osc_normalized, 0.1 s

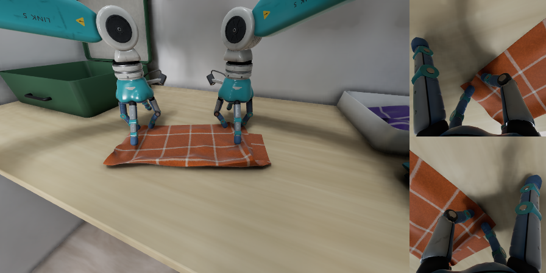R 531 -44 813, 1 0 -100, 3 -100 0, 22, tips 0 -18 123, 93 0 111, 0 18 123, -96 0 108. L 507 200 813, 0 -1 -100, 20 -98 1, 21, tips 0 17 123, 95 0 110, 0 -17 123, -93 0 111. Base. Head 4 34. Camera 165 6 1014, 83 6 -56, 7 -100 0

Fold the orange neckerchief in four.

[0.000, 0.006, 0.002, 0.000, 0.000, 0.000, 0.77, 0.000, 0.010, -0.001, 0.000, 0.000, 0.000, 0.000, -0.010, -0.001, 0.000, 0.000, 0.000, 0.003, -0.005, 0.000, 0.000, 0.000, 0.000, 0.82, 0.000, -0.009, 0.000, 0.000, 0.000, 0.000, 0.000, 0.008, 0.001, 0.000, 0.000, 0.000, 0.000, 0.000, 0.000, 0.000, 0.000]
